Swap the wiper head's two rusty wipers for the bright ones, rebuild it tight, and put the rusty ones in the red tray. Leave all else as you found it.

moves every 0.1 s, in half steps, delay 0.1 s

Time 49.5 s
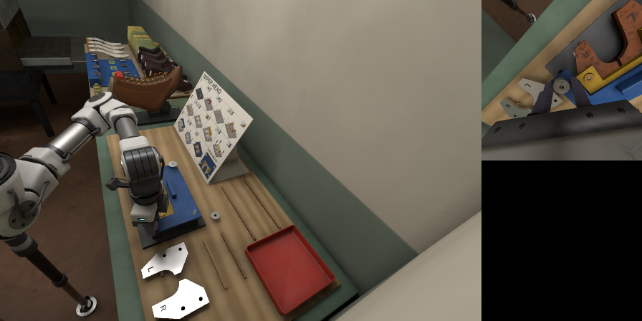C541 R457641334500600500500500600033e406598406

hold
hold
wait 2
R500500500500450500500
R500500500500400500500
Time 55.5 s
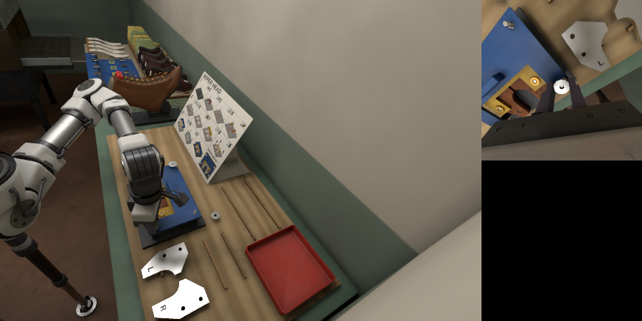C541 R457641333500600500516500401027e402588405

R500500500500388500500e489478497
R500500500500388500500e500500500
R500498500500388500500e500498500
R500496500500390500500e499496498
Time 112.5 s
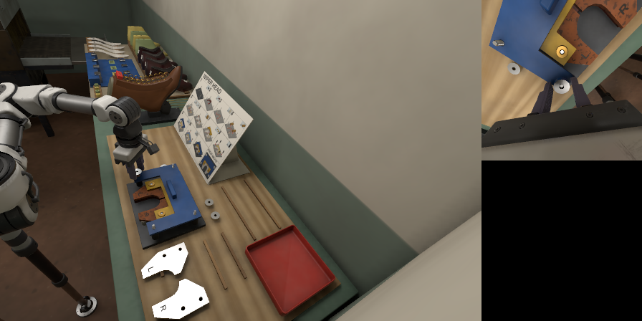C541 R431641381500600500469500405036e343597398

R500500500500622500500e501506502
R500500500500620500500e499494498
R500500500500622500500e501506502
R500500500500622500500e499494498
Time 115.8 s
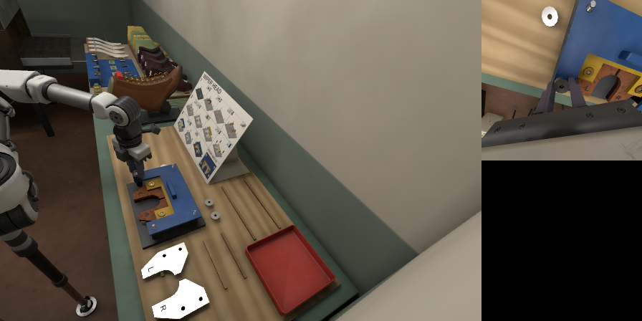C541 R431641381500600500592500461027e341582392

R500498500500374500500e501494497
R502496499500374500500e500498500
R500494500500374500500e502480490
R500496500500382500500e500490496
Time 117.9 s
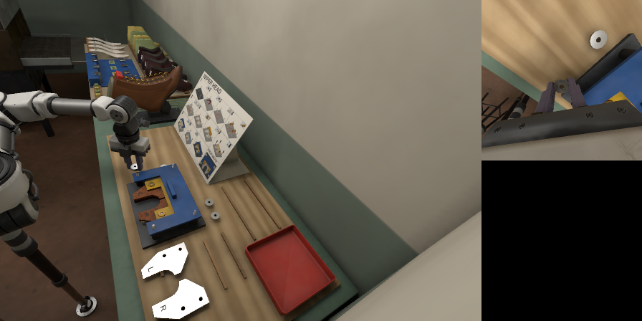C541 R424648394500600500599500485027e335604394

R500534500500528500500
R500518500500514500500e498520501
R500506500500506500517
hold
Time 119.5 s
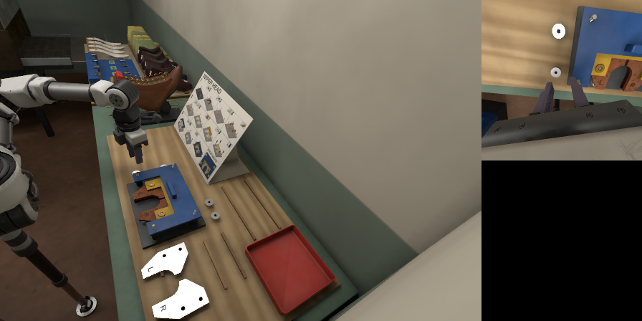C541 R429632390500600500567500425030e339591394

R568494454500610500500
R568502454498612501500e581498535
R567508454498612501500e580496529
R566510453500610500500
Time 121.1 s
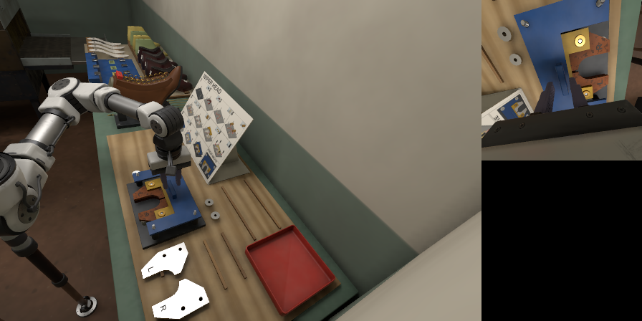C541 R462636367500600500413500451030e382591407

R497534499
R500520500
hold
hold
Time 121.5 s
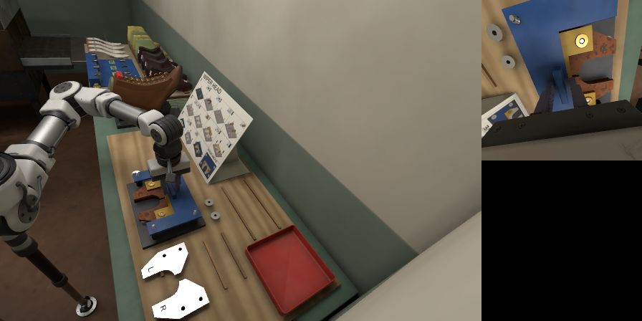C541 R462642367500600500413500451030e382594408

R500500500500500500470
hold
hold
hold
hold
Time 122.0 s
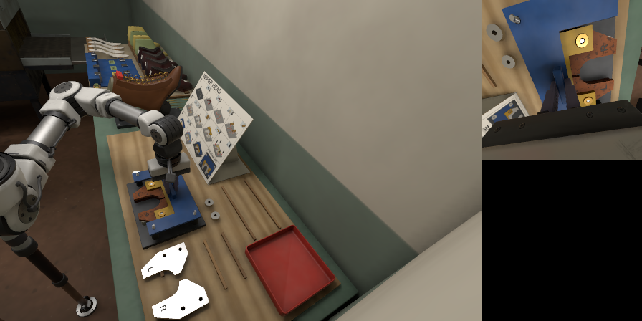C541 R462642367500600500413500451013e382594408

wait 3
R500488500
R500476500
R500468500
R500462500
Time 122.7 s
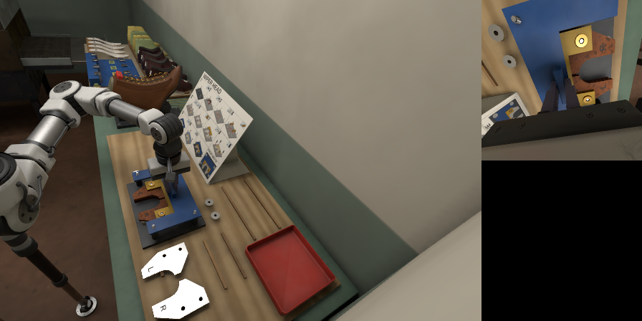C541 R462640367500600500413499451013e382593408

R496454506
R489448519
R474460545
R459476568e427478486
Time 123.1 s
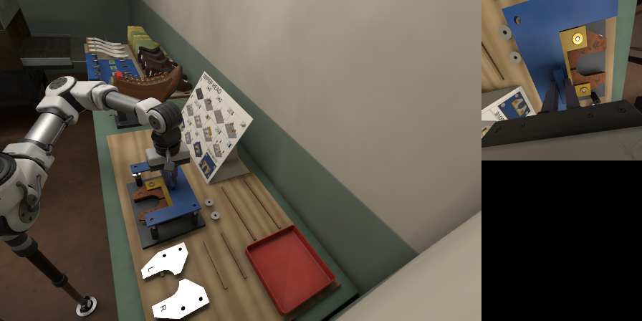C541 R461631369500600500413500451013e380590407

R446492588e410486483
R443500595e414506486
R442508597e418506481
R440510598e424492474
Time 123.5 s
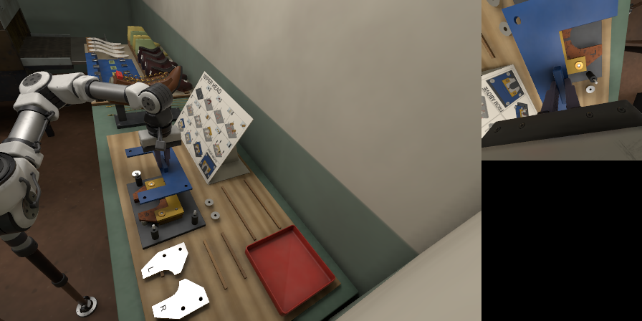C541 R453629382500600499413500452013e364589404

R440508598503498501500e434498476
R440508598e444518484
R442510597e455524487
R442510597e459500481
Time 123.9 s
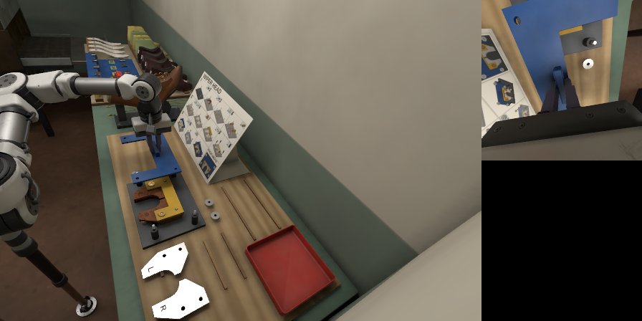C541 R441631402500600500413500451013e350590400

R441512596e466482477
R441516596e471494483
R448530587e478518493
R455546575
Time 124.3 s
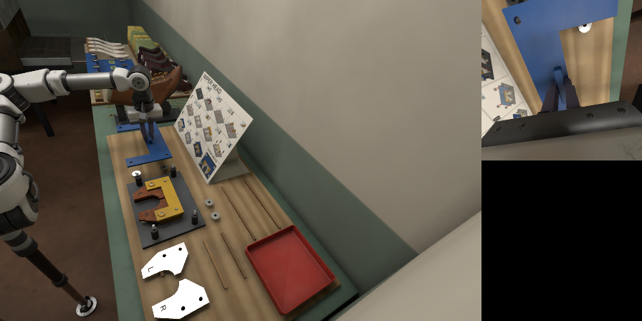C541 R427634425500600500413500451013e343590396

R468558552
R481562532
R492558515500500500500
R498548505
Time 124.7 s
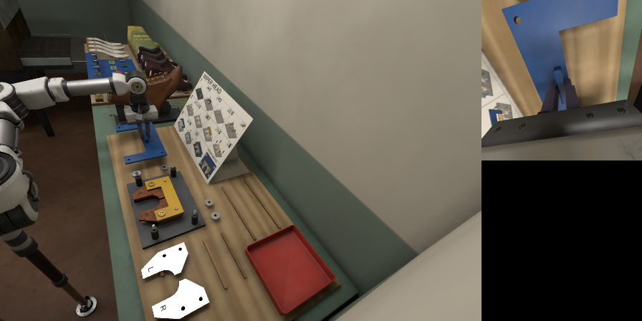C541 R420646437500600500413500451013e340597396

R500528500
hold
hold
hold
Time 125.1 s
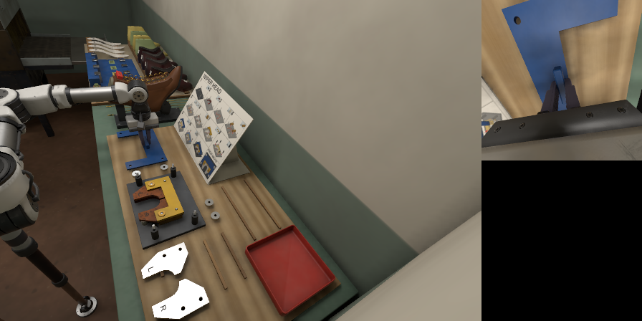C541 R420653438500600500413500451013e339601396

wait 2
R502502499
R502506499
R500510500
R500508500
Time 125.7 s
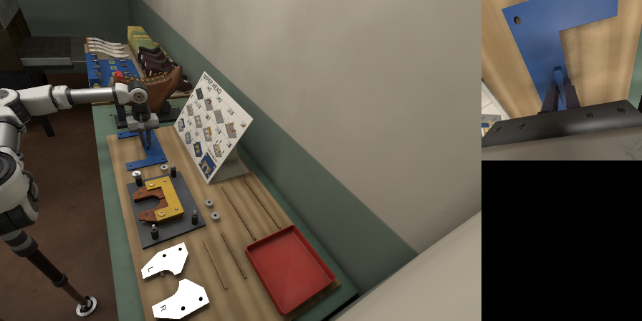C541 R420654438500600500413500451013e339601396

R499508498
R500496500
hold
hold
hold
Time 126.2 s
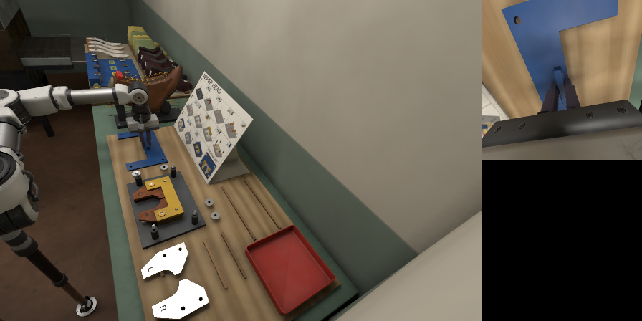C541 R420654438500600500413500451013e339601396

hold
hold
R499500498500500500516
hold
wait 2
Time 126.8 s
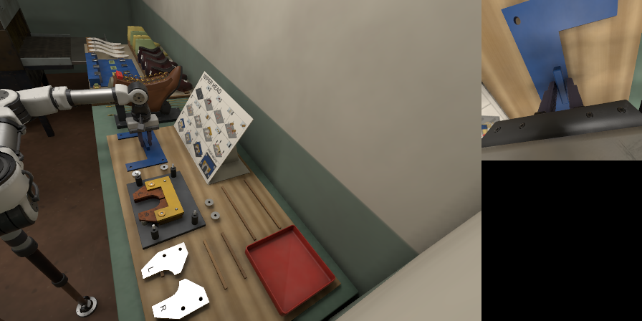C541 R420654437500600500413500451027e339602396

hold
hold
R500476500500500500520
R501450497
R512430480
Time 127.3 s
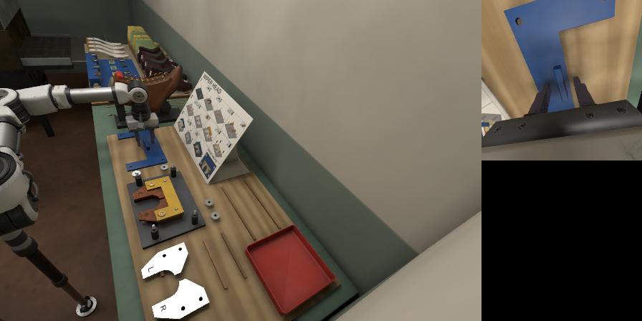C541 R420651437500600500413500451049e339601396

R525432458
R542450429
R553472407
R560486397
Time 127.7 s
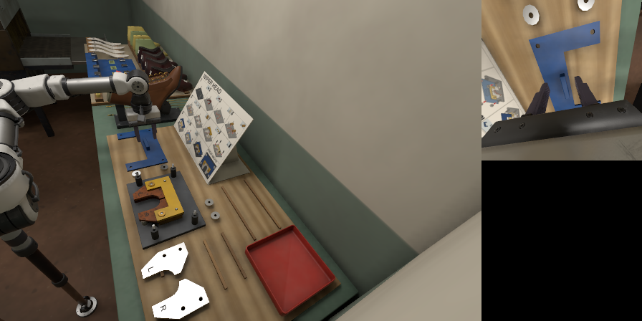C541 R426640427500600500413500451049e341594396

R560490395
R560492395
R560492395498502501500
R561492396
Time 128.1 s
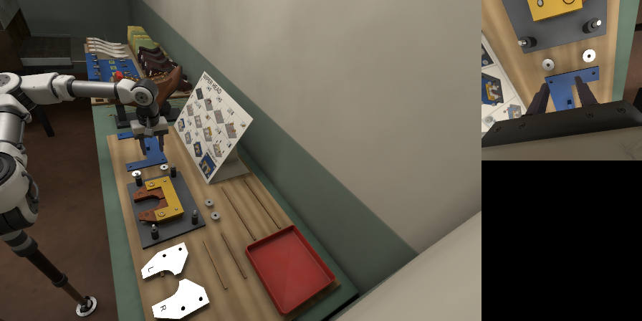C541 R438638405499600500413500451049e347589398

R561490396
R560492395
R559496396
R556502404e576472508
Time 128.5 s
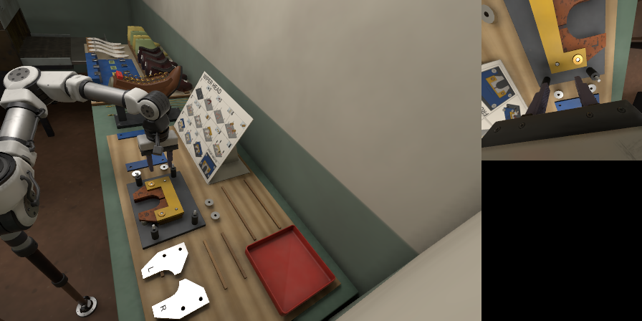C541 R449636387499600500413499451049e361584402

R549512416e576496513
R539528435e566528520
R526538455e548534518
R513528477e523522510
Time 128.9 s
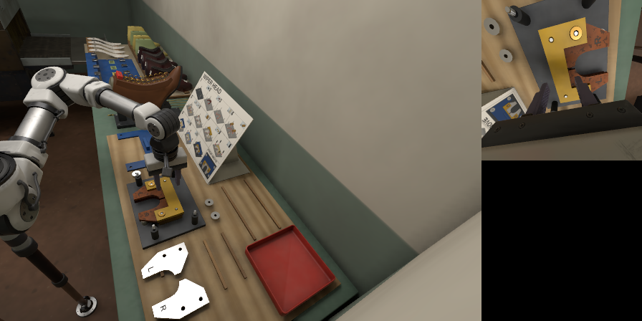C541 R460640368499600500413499451049e376583404

Re506506504
hold
hold
hold
hold
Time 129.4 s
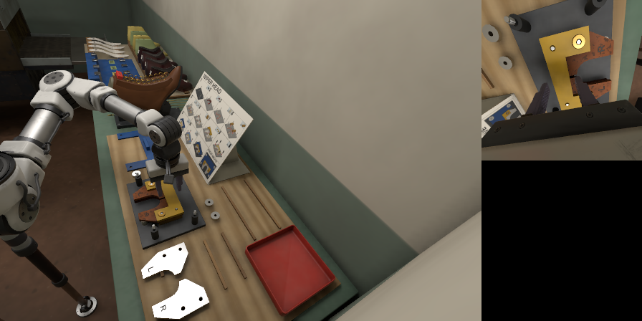C541 R461642366499600500413499451049e379586406

R500510500499502498500
R500522500
R500526500
R502522499
hold
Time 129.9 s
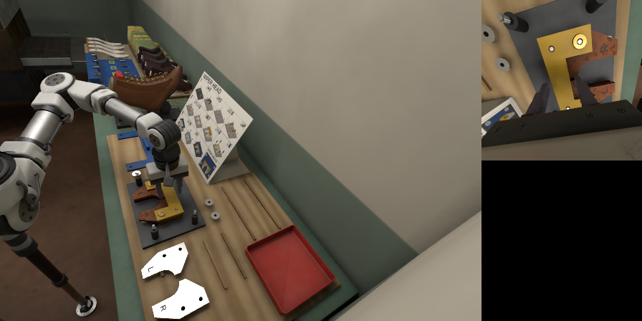C541 R461646366500600499412499452049e379588406

R500506500
hold
R500500500502500499460
R500498500502500499460
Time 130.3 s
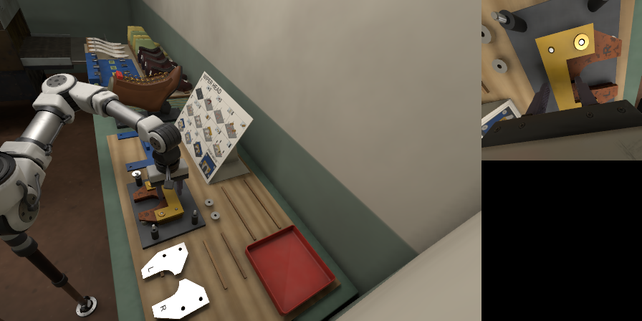C541 R461647366500600499412499452049e379588406

R500498500500500500460
R500500500
R500500500500500500460
R500502500500500500464
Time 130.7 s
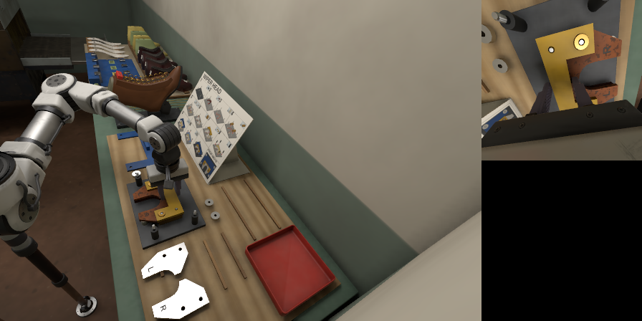C541 R461647366500600500412500452035e379588406

hold
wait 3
R500490500
R500476500
R502460499
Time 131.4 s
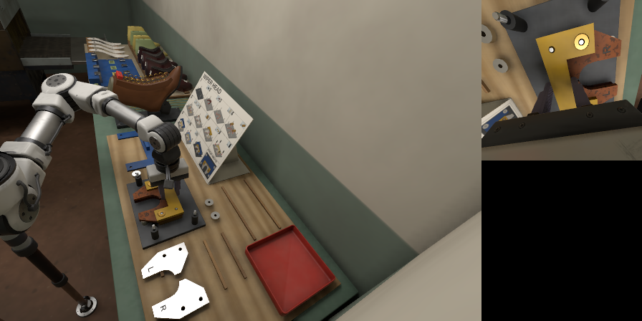C541 R461646366500600500412500452035e379588406

R508450494
R527446477
R549452459
R568468440
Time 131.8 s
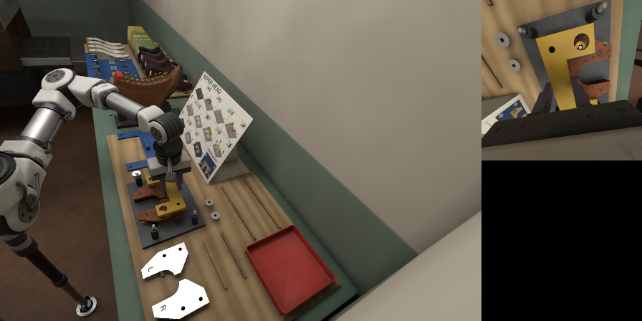C541 R464637364500600500412500452035e382584405

R581484429e619508491
R587492424e625518485
R589496423e620506472
R588494421
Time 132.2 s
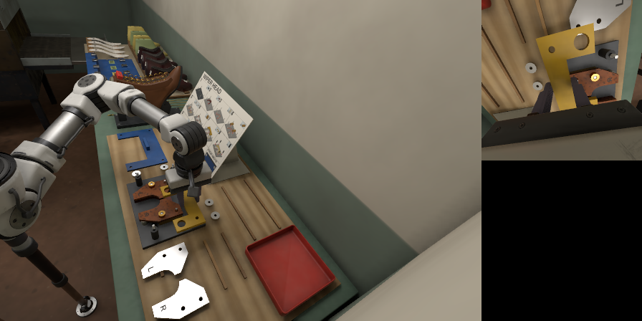C541 R481634349500600500412500452035e404583403

R586494422
R587498424
R586506427
R579524430
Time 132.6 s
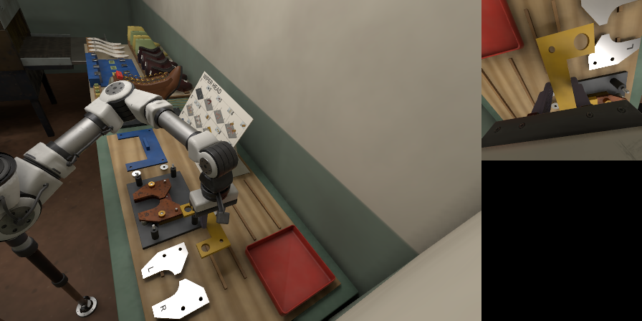C541 R496634335500600500412500452035e427581393

R568542440
R548558457
R528564476
R512562492
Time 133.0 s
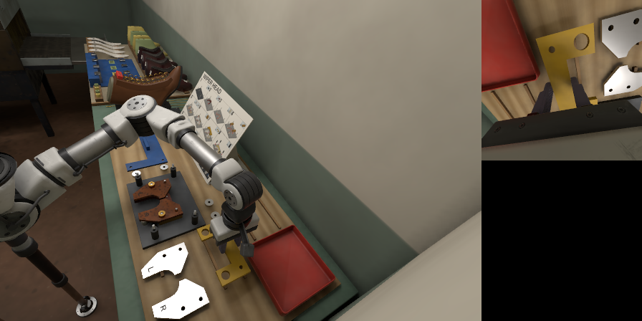C541 R511644322500600500412500452035e443585383

R502550499500502500500
R498526501
R498506501
hold
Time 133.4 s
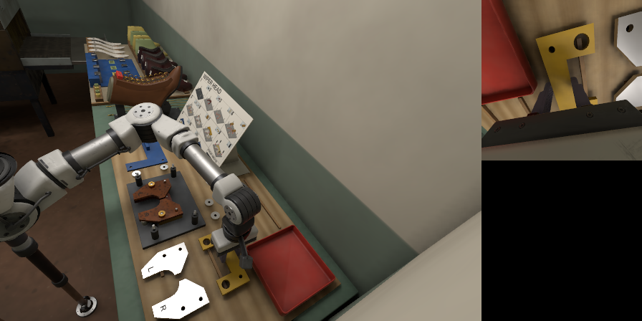C541 R512653322500600500412500453035e445590383

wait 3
R500500500
R500504500
R500508500
R497506499
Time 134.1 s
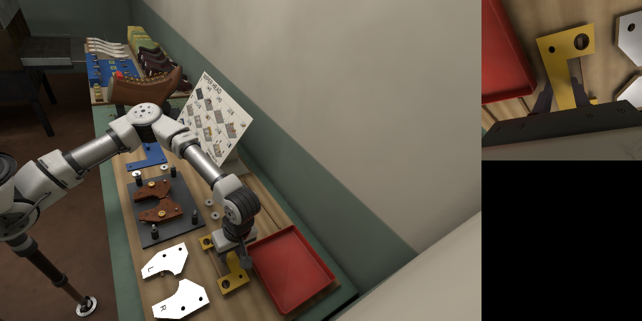C541 R512654322500600500412500453035e445591383

R500496500
hold
R500496500
hold
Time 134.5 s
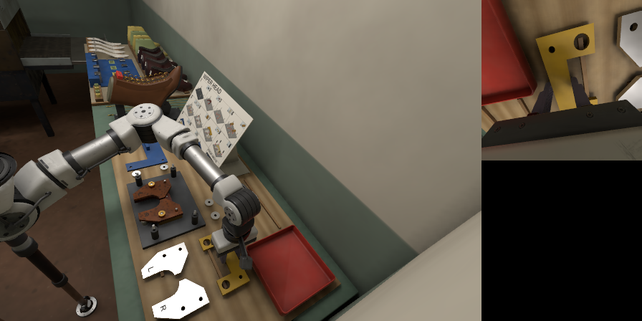C541 R512654322500600500412500453035e445591383

hold
hold
R500496500500500500514
R498500501
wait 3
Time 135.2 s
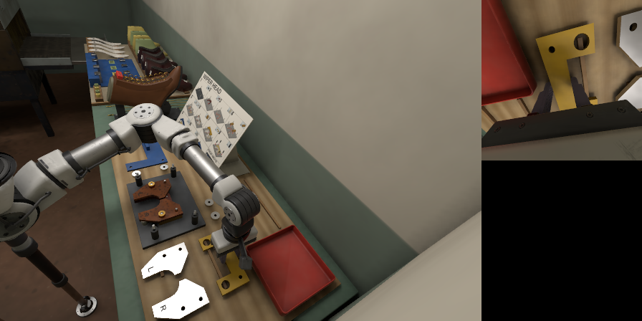C541 R512654322500600500412500453038e445591383

R500500500
hold
hold
R498476501500492500500
R491450505500482500482
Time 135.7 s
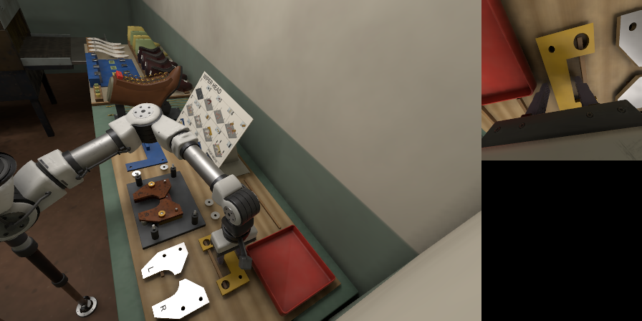C541 R512654322500600500412500453049e445591383

R472430515500464500500
R448428525500448500500e450470530
R424438537500432500500e432480546
R407454546500424500500e415484553
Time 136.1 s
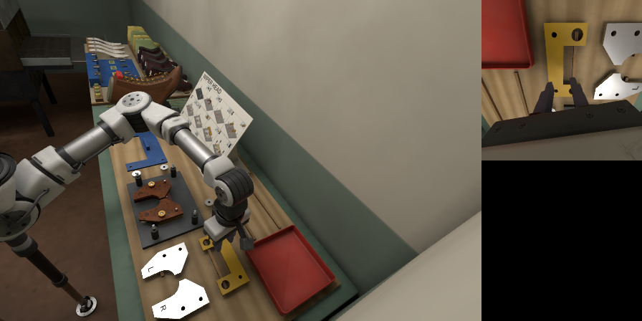C541 R504640325501600500429500430031e439584386

R395470550500416500500e406498557
R391480551500412500500e393496555
R391486551498412501500
R391490551498414501500e381492539
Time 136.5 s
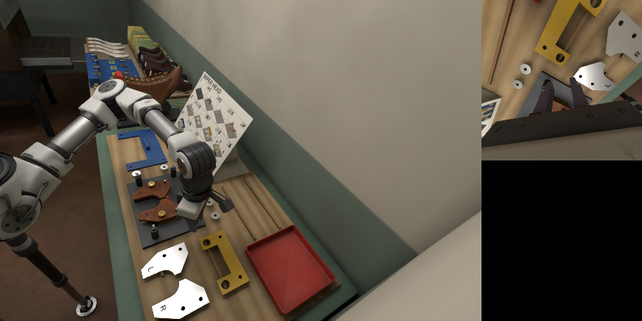C541 R483635335501600500481500402031e421583397

R397504549498422501500e388514535
R408522545499430503500e396520529
R430542534499444503500
R452552520498458501500
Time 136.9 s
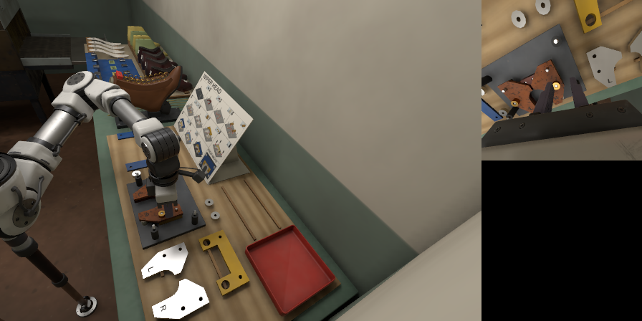C541 R463637345501600500533500406031e397583404

R474554511498474501500
R489544505500486500468
R498526501
hold
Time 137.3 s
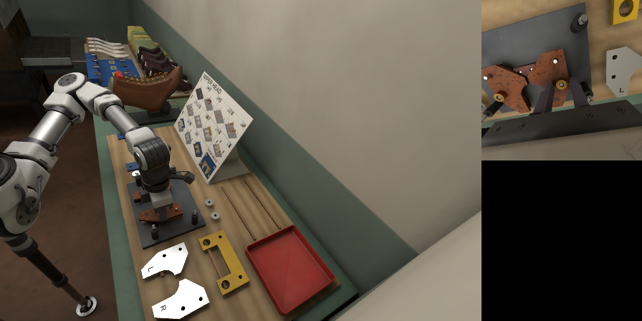C541 R459647347501600500549499413031e389586406

R500500500
hold
hold
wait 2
R500480500
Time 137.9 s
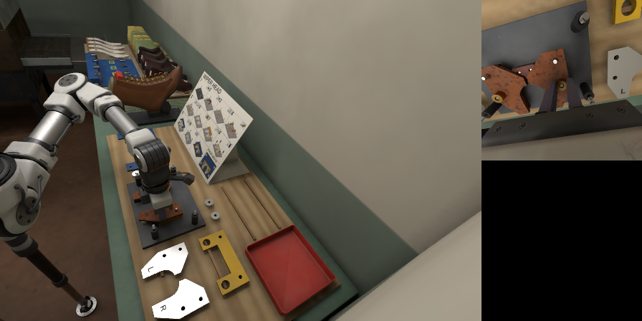C541 R459647347501600500549500413019e389586406

R504460503
R517448516
R535454534
R553478551
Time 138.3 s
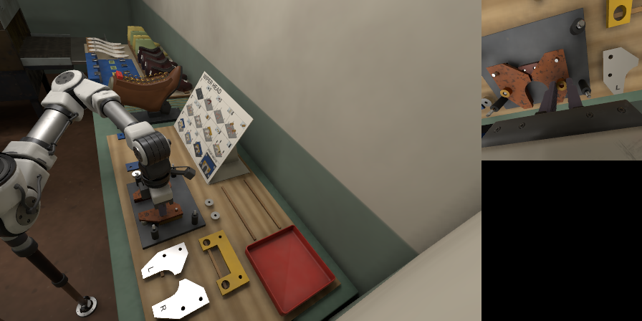C541 R460640348501600500548499413019e389584405

R563506562
R559534557501500502500
R548550545
R531556529
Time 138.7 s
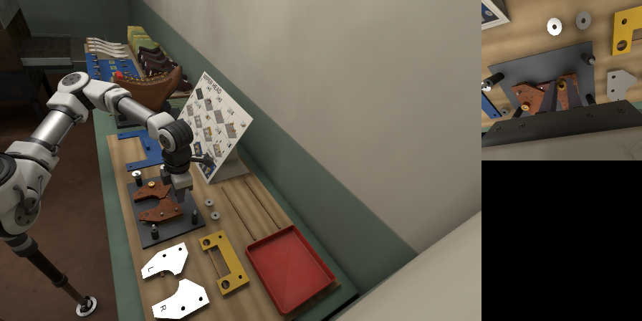C541 R471640359500600499548499413019e393585405

R517556516
R508546507
R504536503
R502520499
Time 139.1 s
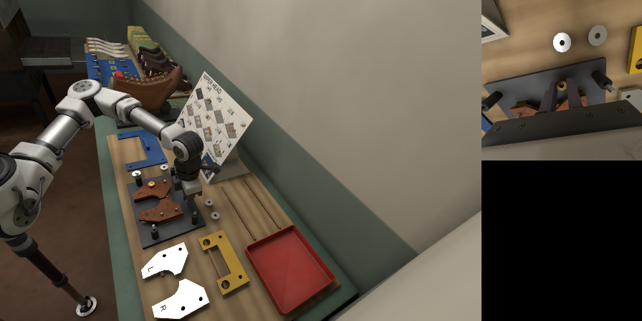C541 R476651364500600500549500413019e396590406

R500508500500500500513
hold
hold
hold
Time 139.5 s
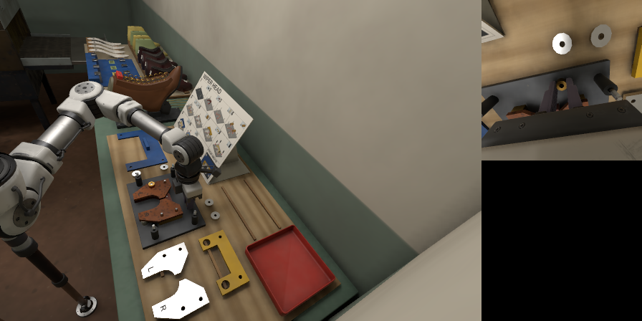C541 R476653364500600500548500413023e396592407

hold
hold
R500478500e498500501
R498454501e495488498
R491434505
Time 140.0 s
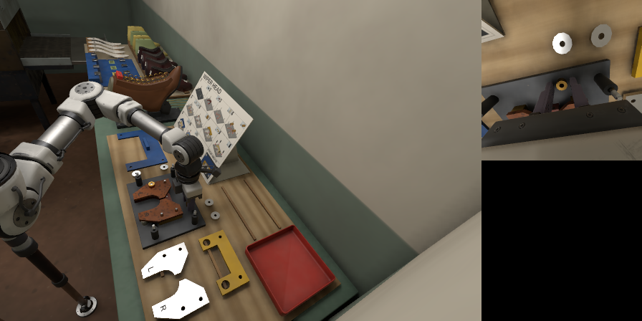C541 R476652364500600500548500413032e396592407

R478426509
R453430518
R428444526
R409468533
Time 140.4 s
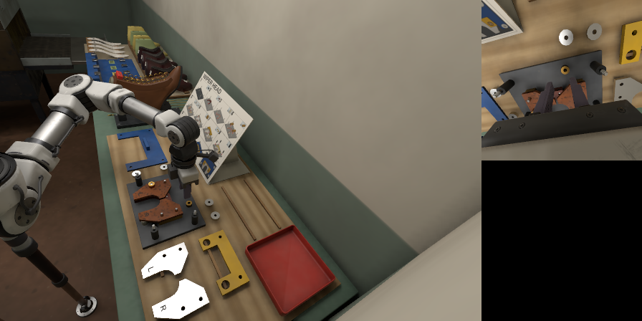C541 R471638365500600500548500412032e390586406

R403490534
R408512531
R422528527
R443542520500500500500
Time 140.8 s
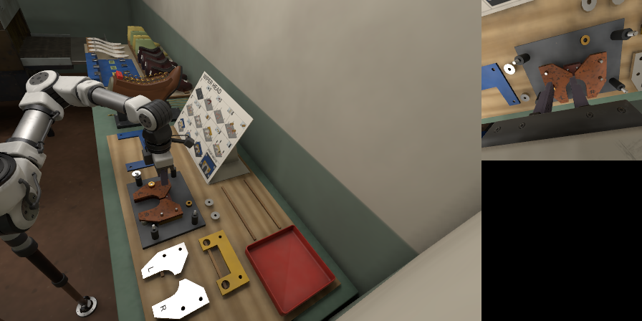C541 R452635372500600500548500412032e368588405

R462550513
R481548507
R493540504
R498524501
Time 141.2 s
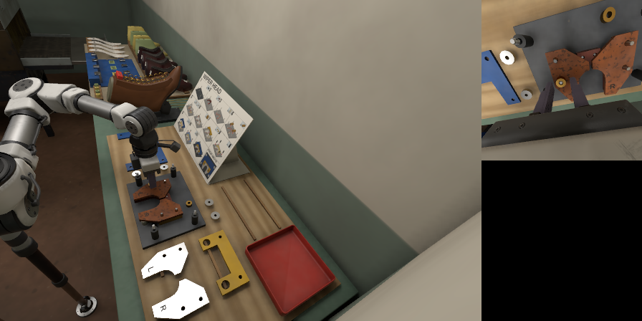C541 R444644375500600500548500412032e358594403

hold
hold
R500500500500500500468
hold
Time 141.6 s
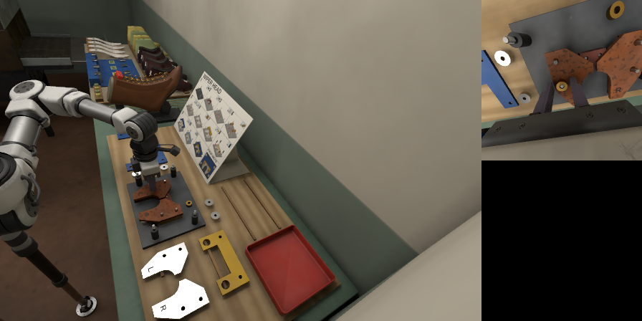C541 R443647375500600500548500413032e357595404

hold
hold
hold
hold
R500478500e504498500
